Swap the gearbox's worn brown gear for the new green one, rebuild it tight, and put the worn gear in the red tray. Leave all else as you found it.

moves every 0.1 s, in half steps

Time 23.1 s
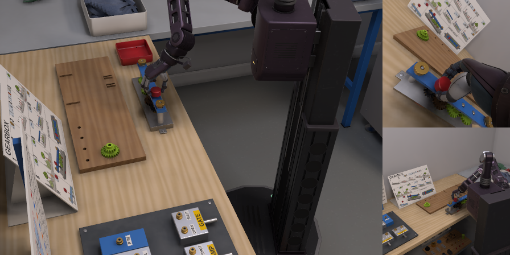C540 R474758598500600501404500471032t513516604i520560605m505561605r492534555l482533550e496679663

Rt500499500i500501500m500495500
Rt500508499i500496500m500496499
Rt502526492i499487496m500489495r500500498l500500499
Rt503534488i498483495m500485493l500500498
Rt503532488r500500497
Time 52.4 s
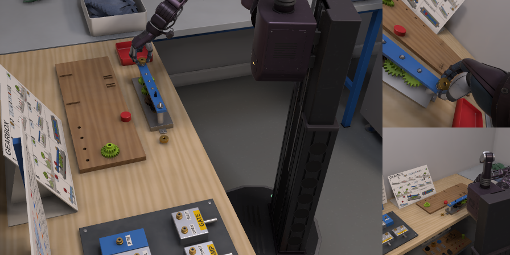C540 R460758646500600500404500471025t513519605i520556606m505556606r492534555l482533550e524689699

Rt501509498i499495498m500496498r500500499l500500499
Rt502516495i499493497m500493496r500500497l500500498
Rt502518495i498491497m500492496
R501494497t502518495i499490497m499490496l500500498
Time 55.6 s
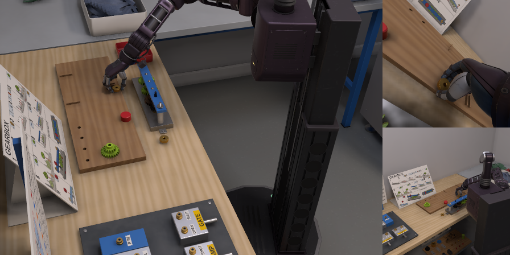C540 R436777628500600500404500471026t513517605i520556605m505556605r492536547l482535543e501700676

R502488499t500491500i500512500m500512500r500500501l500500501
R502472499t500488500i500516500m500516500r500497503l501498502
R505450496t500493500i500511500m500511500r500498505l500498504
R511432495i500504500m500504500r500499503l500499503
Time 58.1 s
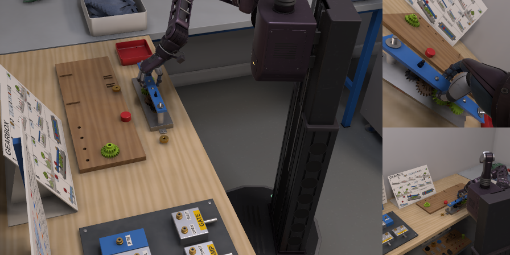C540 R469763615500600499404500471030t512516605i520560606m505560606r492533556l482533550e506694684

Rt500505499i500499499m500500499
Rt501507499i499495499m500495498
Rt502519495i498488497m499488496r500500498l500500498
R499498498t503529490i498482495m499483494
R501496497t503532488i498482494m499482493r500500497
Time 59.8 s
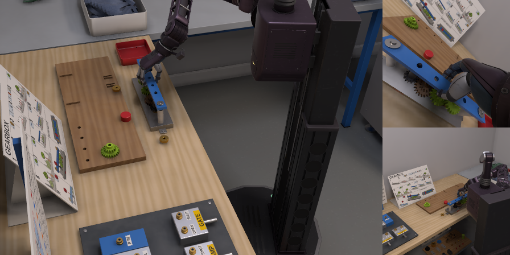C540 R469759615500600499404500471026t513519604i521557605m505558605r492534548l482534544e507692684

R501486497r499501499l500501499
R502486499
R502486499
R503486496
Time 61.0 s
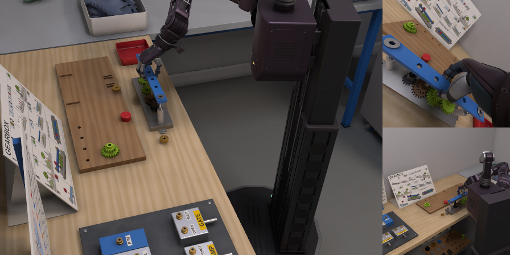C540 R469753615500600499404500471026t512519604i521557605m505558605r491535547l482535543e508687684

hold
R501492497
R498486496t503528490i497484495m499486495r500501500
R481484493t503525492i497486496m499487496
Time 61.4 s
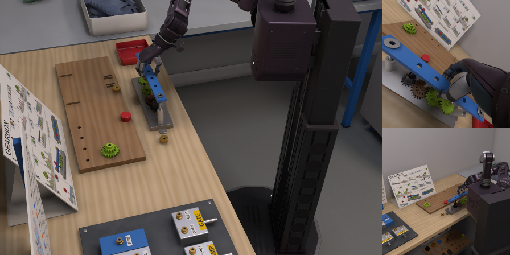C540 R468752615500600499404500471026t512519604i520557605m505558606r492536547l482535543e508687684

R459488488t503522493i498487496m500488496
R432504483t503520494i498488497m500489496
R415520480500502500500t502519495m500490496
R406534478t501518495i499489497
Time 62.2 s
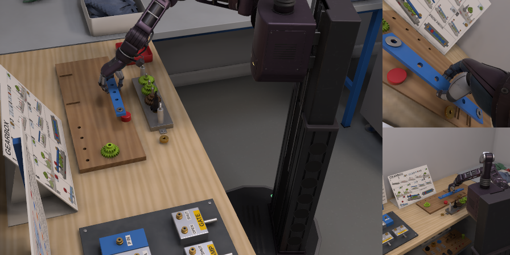C540 R434764607501600499404501472027t513518604i520557605m506557606r492536547l482535543e495692666

R418554481
R435554484i499491498
R453550489
R475536494
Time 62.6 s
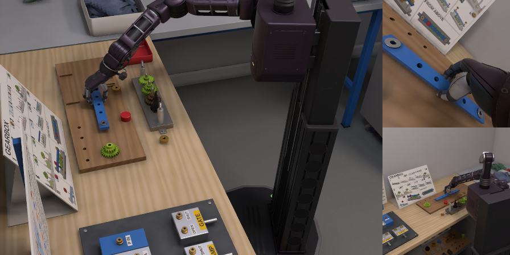C540 R422775605501600500404501472027t513518604i520557606m506557606r492536547l482535543e491702652

R492522497t501517496
R501510497
R502506499
hold
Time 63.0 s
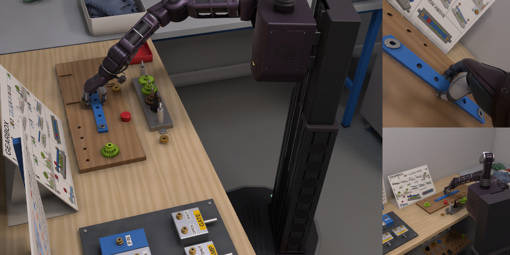C540 R421777604500600499404500472027t512517605i520557606m506557605r492536547l482535543e491705650

hold
Rt501513497i499494498m499495498
R502502499t500504500i500498500m500498500
R502500499t500499500i500501500m500501500
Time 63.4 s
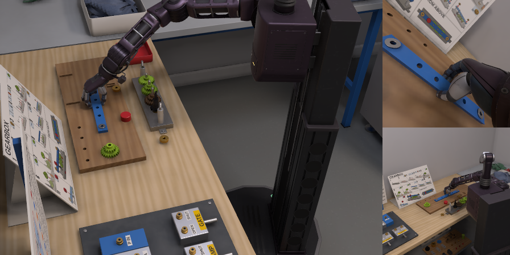C540 R421777604500600499404500472028t513516605i520557606m506557605r492536547l482535543e491705650

R502496499t500497500i500503500m500503500
R504486498t500496500i500506500m500506500
R504470500t500485499i500518499m500518499r500498502l500499503
R514444507t500479500i500524500m500524500r500499503
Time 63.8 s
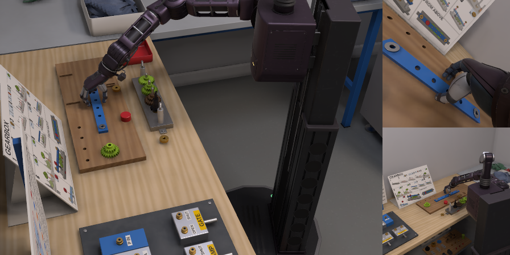C540 R421773605500600500404500472049t512507605i520569606m506569605r492535548l482534544e491703651

R529426515t500484500i500519500m500519500r500498506l500498505
R551422529l500500503
R572428541t500499500r500500503l500500503
R587442549r500500502
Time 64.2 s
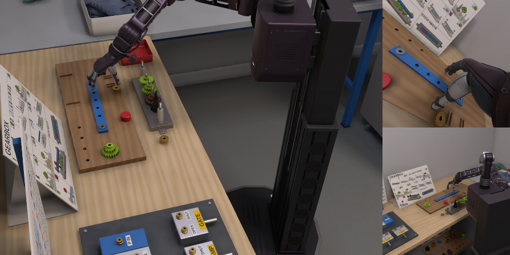C540 R432758612499600500404499473076t512495605i520584606m506583605r492534553l481534548e495692664

R594454555r500500502
R598468558499498498500l501500501
R600480557
R600500557501498497500e566494579
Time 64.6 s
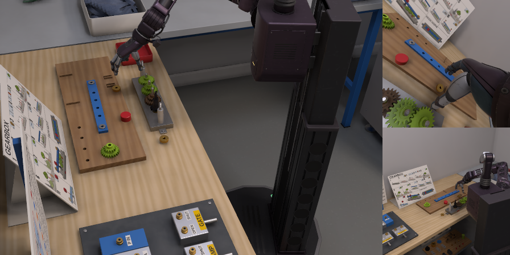C540 R452752623499600499404499472076t512495605i520584606m506583605r492534555l482534549e507687683

R594520553l500499501
R570542540
R545554525
R520540510
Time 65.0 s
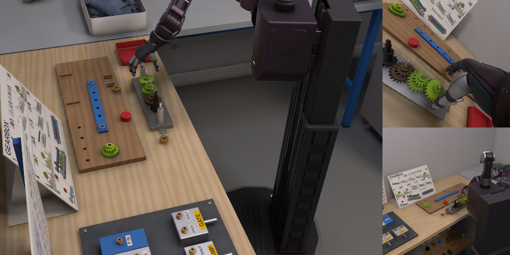C540 R464761631500600500404500471076t512495605i520584606m506583605r492534555l482533550e516690693

hold
hold
hold
R503522496t500504500i500496500m500495500
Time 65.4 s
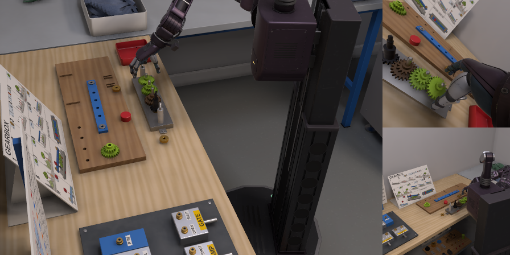C540 R464762631500600500404500471075t512495605i520584606m506583605r492534555l482533550e516692694

R503542496
R501540497501498502500i500496500
R499522498t500503500i500497500m500495500
R501508497t500503500i500496500m500495500
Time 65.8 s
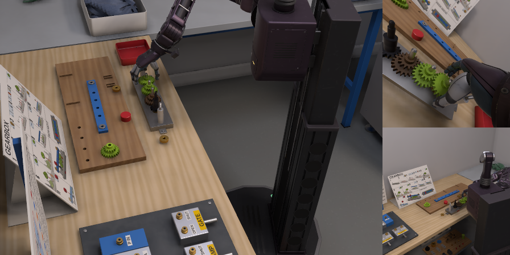C540 R464769631500600500404500471065t512500605i520578606m506577605r492534555l482533550e515696693

Rm500495500
Rt500503500i500497500m500495500
Ri500497500m500495500
Rt500503500i500497500m500495500
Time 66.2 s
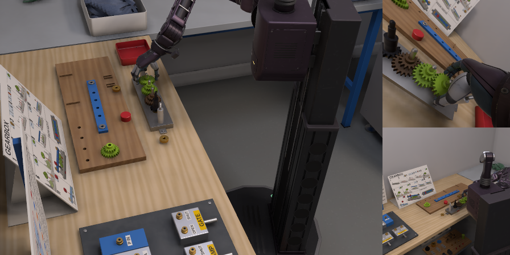C540 R464769631500600500404500470057t513503605i520574606m506572606r492534555l482533550e515696693

Ri500497500m499500500
Rt500498500i500496500m500501500
hold
R499494498t500503500i500500499m500497500
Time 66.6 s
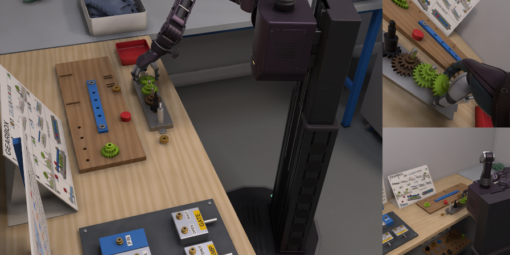C540 R464769631500600500404500470058t512501605i520571606m505572606r492534555l482533550e515696693

R499490498t501511500i500497500m500494499r500500498l500501498
R502484499t501518499i499494500m500491498l501500498
R504480498t501518499i499491500m500491498r500500497
R501474497t500518499i499490499m500490498l501500498
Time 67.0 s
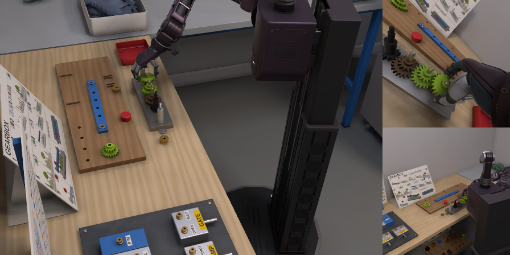C540 R464765631499600500404499470051t513506605i520571605m505569605r492534553l482533548e516695693

R501468497i499489499m500490498r500500498
R501456497r500500498l500500498
R501446502r500500498l500500498e512464507
R499440522t501518498r500500498e525460515
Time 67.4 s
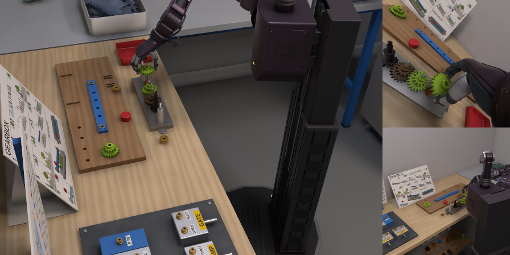C540 R464756632499600500404499470051t512506605i520570605m505568605r492534551l482533546e517690694

R497440546
R495452573m500492499r500500498l500501498
R491472593
R490500600
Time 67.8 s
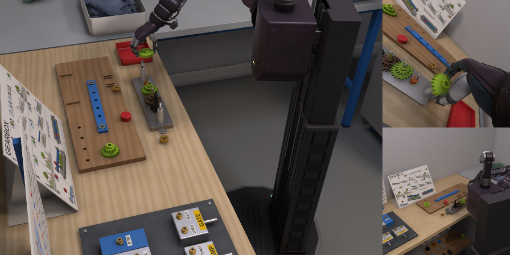C540 R462748648499600500404499470051t513506605i520570605m506568605r492534549l482534544e528685701

R490528595
R493560579r500501499l500501499
R494580562
R498596543502502499500
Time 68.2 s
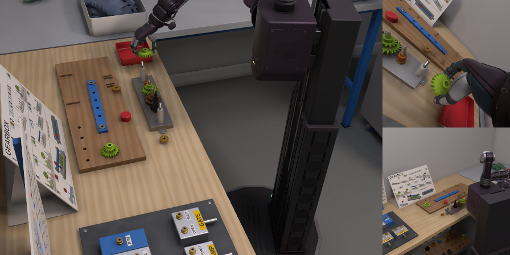C540 R461761664500600500404500471051t513506605i520570605m506568605r492535548l482535543e535691705

R498602528
R499594512r499501499
R500578504
R502552499
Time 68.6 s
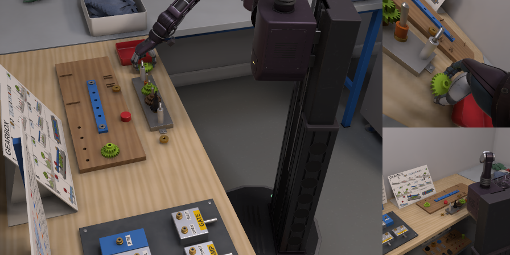C540 R460779666500600500404500471051t513506605i520570605m506568605r491535547l482535543e531698703

R502528499
R501512497
R501504497
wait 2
Rt500509500i500495500m500496500
R502502499t500501500i500501500m500500501
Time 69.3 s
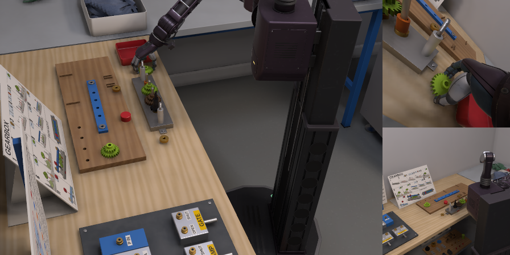C540 R460782666500600500404500471051t512505605i520570605m505568605r491535547l482535543e530700702

Rt500498500i500502500m500502500
R501496497t500497500i500504500m500504500
R501476497t500494500i500507500m500511500r500500501l500500501
R501452497m500512500r500499505l501498502
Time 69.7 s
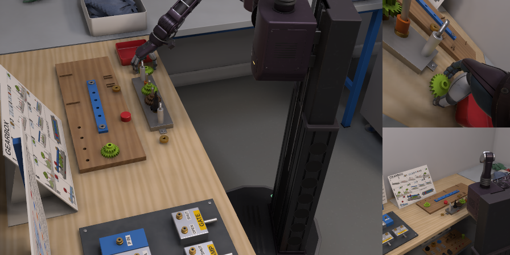C540 R460780667500600500404500471060t512501604i520574605m505572605r491535547l482535543e530699703

R502430495t500499500m500507500r500499504l500498504
R503420492t500502500m500501500l500499503
R502410481r500500502l500500502
R505406469l500501503
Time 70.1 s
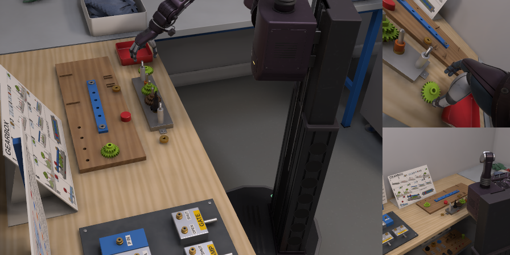C540 R461764665500600500404500471066t512500604i520578605m505579605r491534551l481533546e535693705

R508414447r500500502
R511430430r500500502l500500501
R512456413l501500501e468476484
R515480400r500500502e453480476
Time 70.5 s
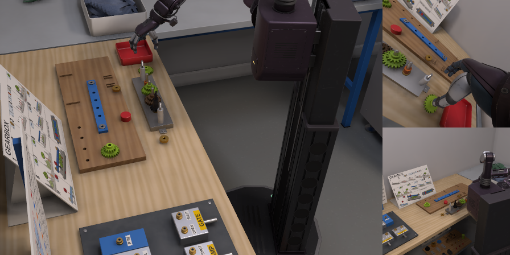C540 R463750652500600500404500471065t512500604i520578605m505578605r491534554l481534549e532688704

R516504397e439492465
R516520397l500499501e435504460
R516536402e432514455
R515544409e435524451
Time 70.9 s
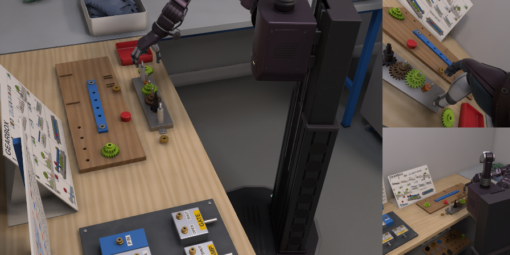C540 R466753632500600500404500471065t512500604i520578605m505578605r491534555l482533550e519688695

R512546426e446528457
R509542445e459526464
R506524471
hold
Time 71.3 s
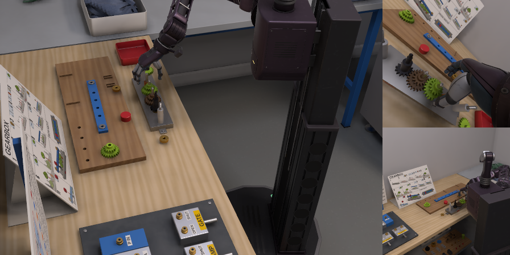C540 R467761620500600500404500471065t512500604i520578605m505578605r491534555l482533550e510693688

R504502498
hold
hold
R501522497500498500500t500505500i500495500m500495500
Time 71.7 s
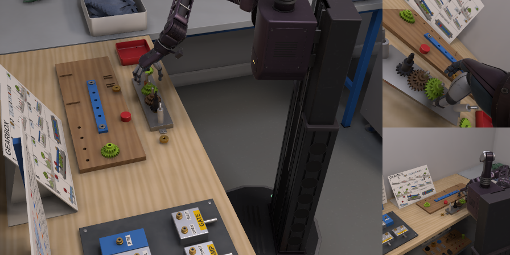C540 R468762620500600500404500471065t512500604i520578605m505578605r491534555l482533550e510693688

R501542497
R501540497t500505500i500495500m500495500
R502522499t500505500i500495500m500495500
R502508499t500505500i500495500m500495500
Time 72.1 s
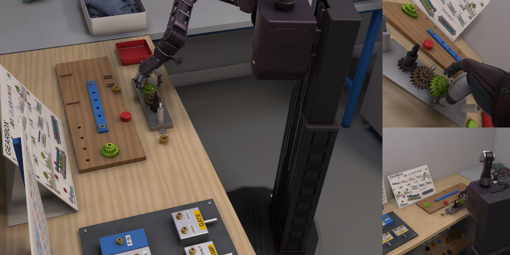C540 R468769620500600500405500470054t513506604i520572605m505572605r491534555l482533550e509698687

Rt500505500i500495500m500495500
Rt500504500i500495500m500495500
Rt500504500i500495500m500495500
Rt500504500i500495500m500495500
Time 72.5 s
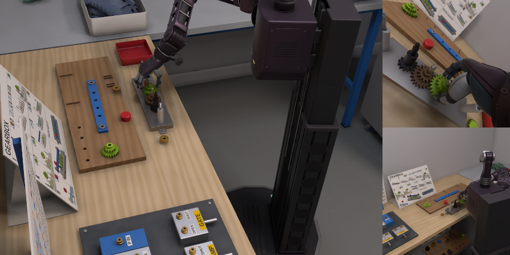C540 R468769620500600500404500470042t513511604i520566605m505567605r491534555l482533550e509698687

Rt500504500i500495500m500500499
Rt500504500i501500500m500501500
Ri500499500m500497500
R501500497t501508499i500497499m500494499r500500498l501500498
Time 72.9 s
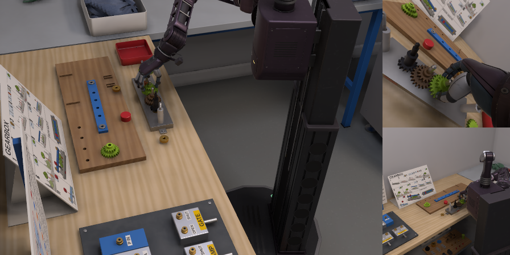C540 R468769620500600500404500470038t513514605i520563605m505567605r491534555l482533550e509698687

Rt501509498
R499500498t501511498i499493499m500493498r500500498
R499498498t500511498m500493499r500500498l501500498
R499494498t500512498i499493499m500492498r500500498
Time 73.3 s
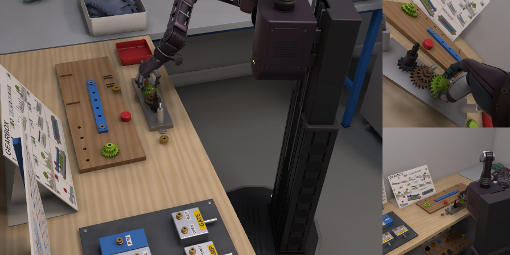C540 R467769620500600500404500470031t513517604i520560605m505563605r491534553l482533548e509698687

R499488498t500514497m500491498r500500498l500500498
R501480497t501516497i499493499r500500498l500500498
R501474497r500500498
R502468499t500513497i499495499m500493498r500500498l500501498
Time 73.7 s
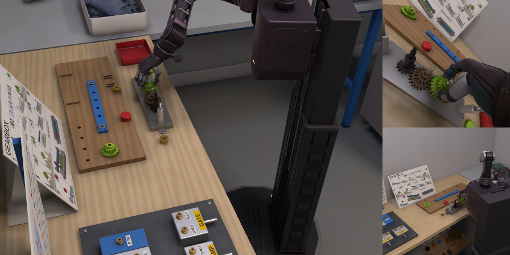C540 R467765620500600500404500471030t513518604i520559605m505562605r492534550l482533546e509696687

R502458499t500512497r500501498
R501446497r500501498l500501498
R497438495i500495499
R482444484
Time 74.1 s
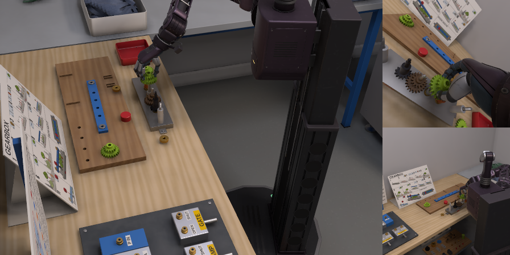C540 R467755620500600500404500470031t512517604i520559605m505562605r492535548l482534543e511690688

R460464472
R443498458t501512498r500501499l500501499e460490453
R433526452e452506441
R430544451t501513497
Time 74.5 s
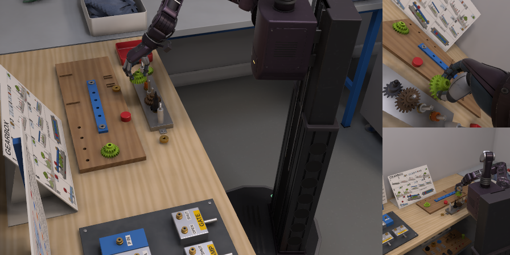C540 R456753613500600500404500470031t512517604i520559605m505562605r492535547l482535543e504688680

R434554454t501515497i499494499m500491498
R437560456t501517496i499493499r500501500
R444564460t501518496m499490498
R457562469i499493498m499490497
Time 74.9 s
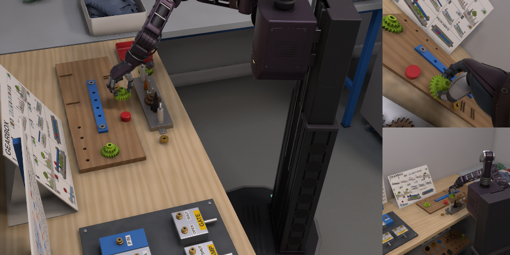C540 R443765604501600500404501470030t512518604i520559605m505562605r492536547l482535542e496695667

R472556478
R486540489
R497526495
R502514499t501514497i499494499m500492498
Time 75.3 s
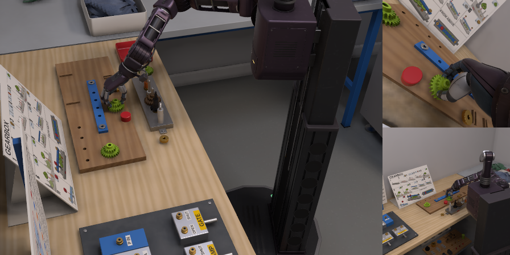C540 R439774602500600500404500470030t512518604i520559605m505562605r492536547l482535542e494701661

R502508499t501511498i499495499m501493498
hold
Rt501513497
Rt501515497i499494499m500492498
Rt501517496i499493499m500491498
Rt502518495
Rt501509498i499497499m500495499
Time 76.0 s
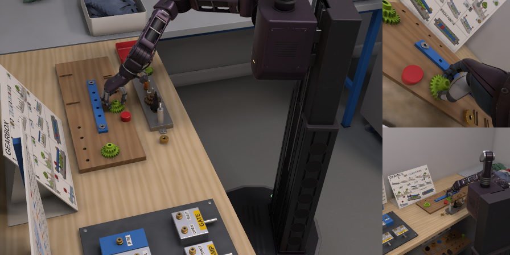C540 R439775602500600500404500470030t513518604i520559605m506562605r492536547l482535542e494702661

R504500498t500499500i500500499m499500500
Rt500498500i500502500m500502500
R501498497t500496500i500504500m500504500
R501484497t500490500i500512500m501511500r500500501l500500501
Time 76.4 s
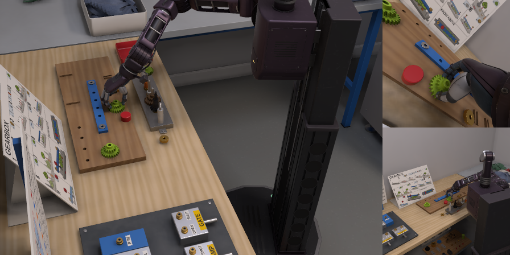C540 R439774602500600500404500470037t513514604i520562605m505565605r492536547l482535542e494702661

R502462499t500488500i500514500m500513500r500500503l501498504
R506438499t500492500i500509500m500508500r500499504l500499503
R511424499t500497500m500502500r500498506l500498505
R527420505t500501500
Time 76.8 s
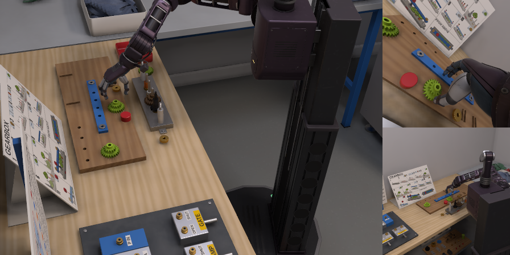C540 R440762602500600500404500471056t512505604i520573605m505574605r492535552l482533547e494695663

R553424510t500501500l501499503
R576432515m500499500r500499502l501500502
R588444518
R593460520
